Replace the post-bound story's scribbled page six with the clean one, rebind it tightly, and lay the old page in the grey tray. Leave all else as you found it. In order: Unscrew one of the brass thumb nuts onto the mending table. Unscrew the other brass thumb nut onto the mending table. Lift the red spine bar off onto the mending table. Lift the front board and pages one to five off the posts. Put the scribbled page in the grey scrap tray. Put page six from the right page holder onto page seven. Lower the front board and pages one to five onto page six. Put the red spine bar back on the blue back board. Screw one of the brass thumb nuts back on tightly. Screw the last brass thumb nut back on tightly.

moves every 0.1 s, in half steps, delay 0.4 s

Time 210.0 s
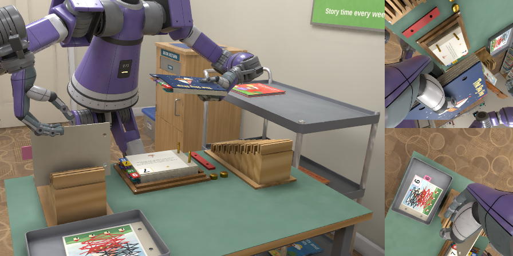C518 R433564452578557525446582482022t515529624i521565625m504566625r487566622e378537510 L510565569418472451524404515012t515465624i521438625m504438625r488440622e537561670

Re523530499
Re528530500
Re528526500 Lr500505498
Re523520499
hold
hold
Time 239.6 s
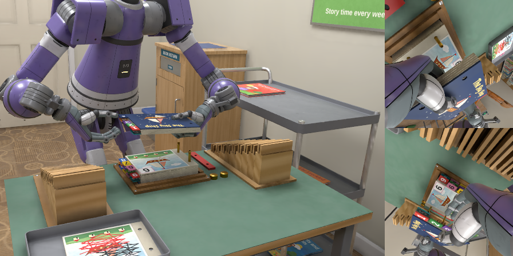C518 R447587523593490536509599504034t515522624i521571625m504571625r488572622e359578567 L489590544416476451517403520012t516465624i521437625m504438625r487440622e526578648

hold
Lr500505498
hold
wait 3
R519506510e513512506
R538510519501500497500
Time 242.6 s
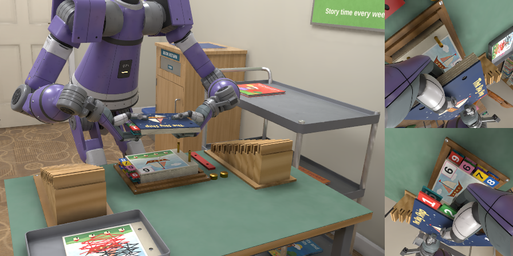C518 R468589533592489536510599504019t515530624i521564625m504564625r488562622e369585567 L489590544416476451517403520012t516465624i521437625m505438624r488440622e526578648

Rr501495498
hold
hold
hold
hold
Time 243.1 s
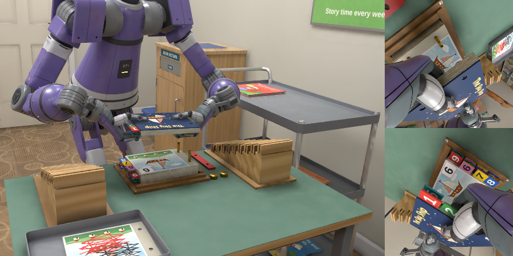C518 R468589533592489536510599504013t515534623i520561625m504562624r487561622e369585567 L489590544416476451517403519012t516465624i521437625m505438624r488441622e526578648

hold
hold
hold
hold
hold
hold
Rt502526489
hold
hold
hold
hold
hold
Rm501493498
hold
hold
Rm500493497
hold
hold
Ri500484494 Lm500507497
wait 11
Lt499472487
Ri500485495
hold
hold
Rt501526489
hold
hold
hold
hold
hold
hold
hold
hold
Rt502526489
hold
hold
hold
Lt499476490i499514496m500506498
Lt499490496i500506498m500503499r500502499
Lt500501500i501500500m500499500r500499500
Lt500501500i501499500
Ri498484494 Lt500501500i500498500m500498500r500498500
Lt500501500i500498500m500498500r500497500
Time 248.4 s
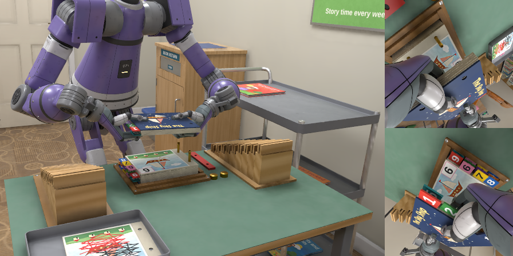C518 R468589533593489536510599504013t515534623i522562625m504562625r488561621e369585567 L489590544416476451517403520013t516465624i520437625m504438624r488441622e526578648

Ri499484494 Lt499505500i500496500m500495500r500495500
Lt499509500i500492500m500492500r500490500
Rt501526489 Li500491500
Lm500497501
R500498500500500500500 Lt500503500i500499500
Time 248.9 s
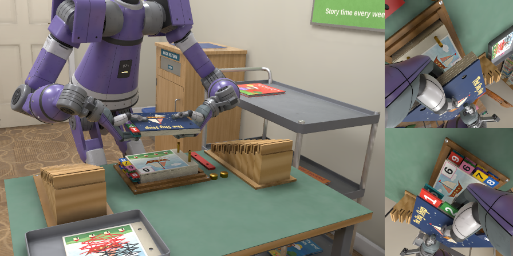C518 R468589533593489536510599504013t515534623i520562625m504562625r488560621e369585567 L489590544416475451517403520018t516468624i521434625m504435625r488438622e526578648

Li500504500
L501502502
hold
L503502501
L513500506
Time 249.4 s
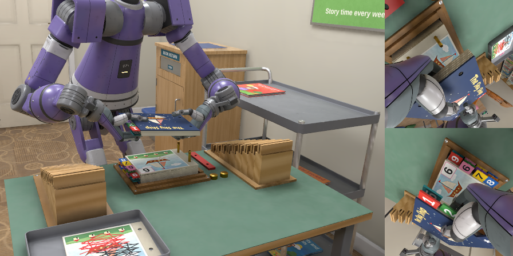C518 R468589533593490536509599504013t515534624i521562625m504562625r488560621e368584567 L489589544416475451517403520035t515477624i521425625m504429625r488428622e526578648

L529498514
L543498521
L551496525
L557496529499500498500
L559496528499500496500
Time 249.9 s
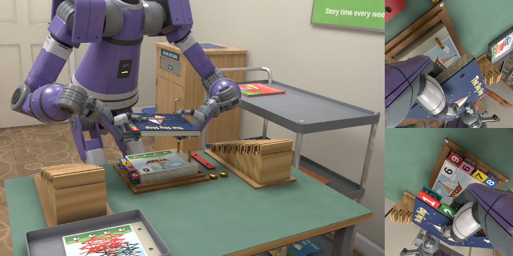C518 R468589533593490536509599504013t515534624i521562625m504562625r488560621e368584567 L491590545416475451517403520034t515478624i521429625m504429626r488428622e527578649

L548492524494500479500
L538486515488498455500
R501504502498500501500 L527482508487498441500
R501512502496500501500 L522482506487498436500
R501520502494500502500 L520482507486498439500
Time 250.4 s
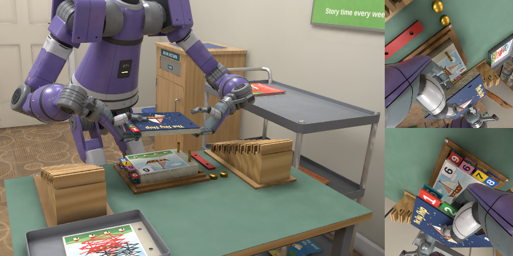C518 R468589533593489536510599504013t515534623i521562625m504562625r488560621e369584567 L504589551416476451515403520034t515478624i521428625m504429626r488428622e530574654

R501526502494500502500 L520482507486496439500
R501530502493500505500t500526489 L518482508485496437500
R501528502493500505500 L518484508485498437500
R501524502493500503500 L518484508486498439500
R501518502494500502500 L516486507486498439500
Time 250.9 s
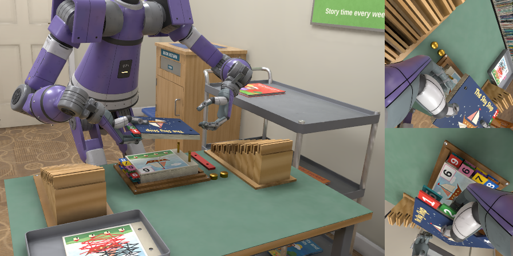C518 R468593533593492537508600501013t515534624i521562625m504562625r488560621e368585568 L512586554416519450462413532034t515478624i521429625m504429626r488428622e537565661

R501510502 L516484507487498436500
R500502500 L514486507486498439500
L514488507484506439500
L512492508485514441500
L510500509488528449500
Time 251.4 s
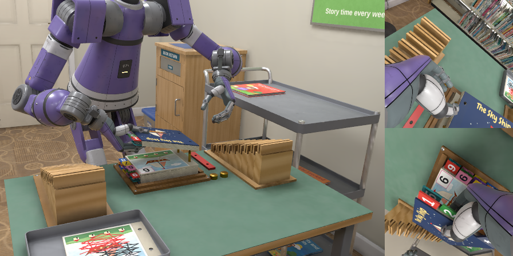C518 R468600534593498537504600495013t515534624i521562625m504562625r488560621e368585569 L518583556439555443421454539034t515478624i521429625m504429626r488428622e539561667

L505506507494542457500
L502508506497552465500
L500510506500556472500
L499512507501558476500e533432506
L499510507501558476500
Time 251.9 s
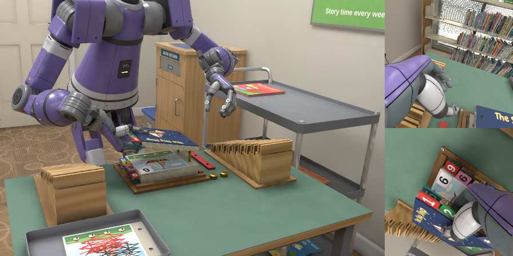C518 R468600534593498537504600495013t515534624i521562625m504562625r488560621e368585569 L522582558464573441416504555034t515478624i521429625m504429626r488428622e537560672

L499508507501558476500
L499510507500560474500
L498510505500558474500
L496510506500558474500
L493508505501560476500
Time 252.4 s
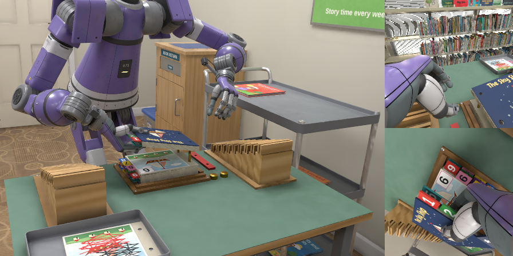C518 R468600534593498537504600495013t515534624i521562625m504562625r488560621e368585569 L521585561460583461459521589034t515478624i521429625m504429626r488428622e544544675

L492510507500562474500
L492510507500560474500
L492510507500560474500
L492510507500560474500
L491510506500558474500
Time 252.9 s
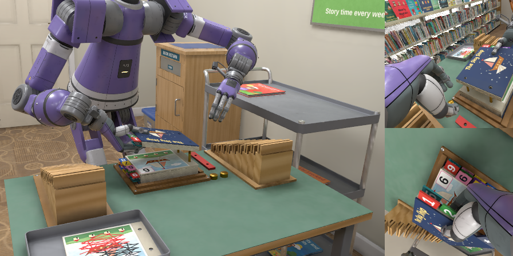C518 R468600534593498537504600495013t515534624i521562625m504562625r488560621e368585570 L520589563466592482515524596034t515478624i521429625m504429626r488428622e549538668

L492512507500558474500
L492512507500558474500
L494510507501550476500e507496458
L496508506501536482500
L497504503501520491500
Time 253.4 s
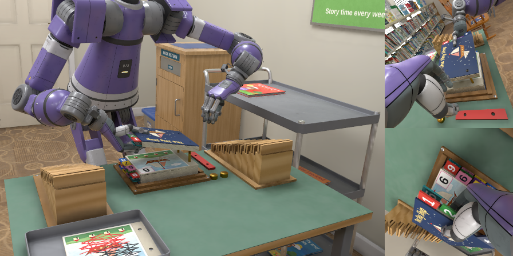C518 R468600534593498537504600495013t515534624i521562625m504562625r488560621e368585570 L519592565484599497568514572034t515478624i521429625m504429626r488428622e551541657

L498500501500508496500
L500500500
hold
hold
hold
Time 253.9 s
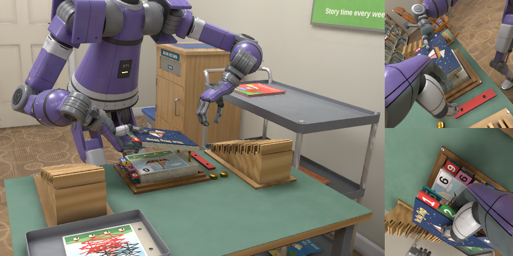C518 R468600534593498537504600495013t515534624i521562625m504562625r488560621e368585569 L518594567499600500589501545034t515478624i521429625m504429626r488428622e552542648

Lt500500501i500499501
Lt500506502i499492502m500507495r500503499
Rr500496499 Lt500518502i498480502m501522481r501518489
Lt500528500i495472499m501525465r502529470
Lt500528497i495475496m501518459r502527454
Li498485496m501507472r502513458
Li498494498m501501485r501503478
Lm501500493r500501493
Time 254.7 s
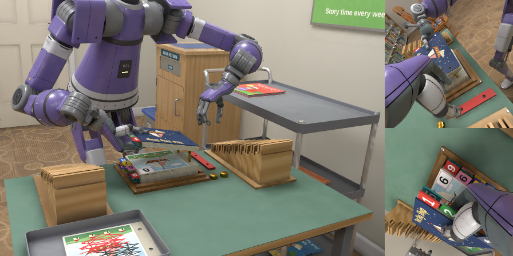C518 R468600534593498537504600495013t515534624i521562625m504562625r488560621e368585569 L518594567500600500589500545044t515489626i519414628m505445613r488440615e552542647

Li499498499r500499496
hold
Lt500494501i500501500
R499502498499500498500 Lt500488502i500506502
R500506496499498496500 Lt500485501i500512502
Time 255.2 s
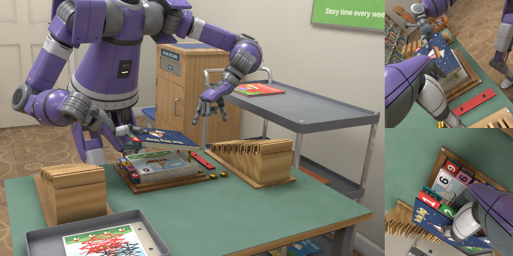C518 R468600534593498537504600495013t515534624i521562625m504562625r487560621e368585569 L518594567500600500589500545072t515512623i515395624m506456575r490461569e552542647

R500510496498496494500 Lt500487495i500516498
R500510496496496495500 Lt500489491i500512496
R499508496r501495498 Lt501488484i500509489
R499504498 Lt501491486i501510484
R500504500i499483494 Lt501489491i501510487
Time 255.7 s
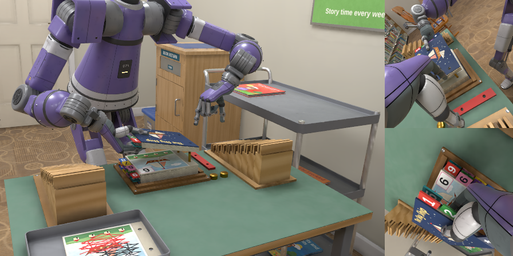C518 R468601533592498538505600494013t515534624i521562625m504562625r487560621e368585569 L518594567500600500589500545054t515499625i515404626m506456574r490459566e552542647

R503502501500500500500r500496498 Lt500496496i501510493
R501502502499500503500 Lt500496499i500503499
R499502503497500503500r500496499 Lt501497500i501504500
R497502503497500503500r500497499 Lt500497500i500503499
R498502501499500503500 Lt500502500i500501500
